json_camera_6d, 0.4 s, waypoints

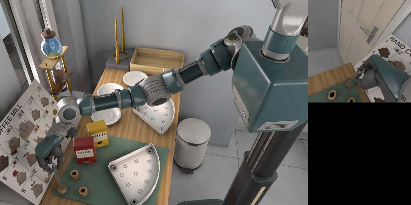R -356 234 940, 9 86 50, -86 32 -40, 5, tips 15 30 124, 16 57 126, 6 44 74, -10 40 66, -22 39 60. Base. Camera 993, 5 -73 -69
{"arm": {"position": [-0.356, 0.234, 0.940], "rotation": [0.508, 0.390, -0.768, -0.856, 0.321, -0.404], "gripper": 0.005, "thumb": [0.015, 0.030, 0.124], "index": [0.016, 0.057, 0.126], "middle": [0.006, 0.044, 0.074], "ring": [-0.010, 0.040, 0.066], "little": [-0.022, 0.039, 0.060]}, "base": [0.000, 0.000, 0.000]}

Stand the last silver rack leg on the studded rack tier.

{"arm": {"position": [-0.355, 0.227, 0.933], "rotation": [0.508, 0.390, -0.768, -0.856, 0.321, -0.404], "gripper": 0.000, "thumb": [0.017, 0.047, 0.120], "index": [0.018, 0.043, 0.120], "middle": [0.006, 0.044, 0.069], "ring": [-0.010, 0.040, 0.061], "little": [-0.020, 0.039, 0.055]}, "base": [0.000, 0.000, 0.000]}
